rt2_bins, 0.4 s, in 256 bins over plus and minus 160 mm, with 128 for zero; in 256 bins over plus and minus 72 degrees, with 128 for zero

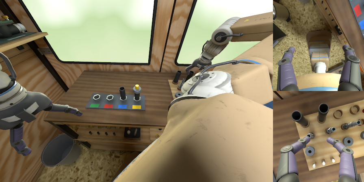R 91 -729 172, 12 -38 -92, -95 -30 0, 45, tips 0 -31 146, 0 30 147. L 347 -2 253, 0 0 -100, 0 -100 0, 126, tips 0 75 146, 0 -74 147. Base. Head -52 45. Camera 76 -68 541, 43 -55 -71, -79 -62 0

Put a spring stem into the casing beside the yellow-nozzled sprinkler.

0 72 79 128 129 129 108 165 128 128 128 128 128 128 128 128 128 128 128 128 0 128 128 128 128 128 128 128 128 128 128 128
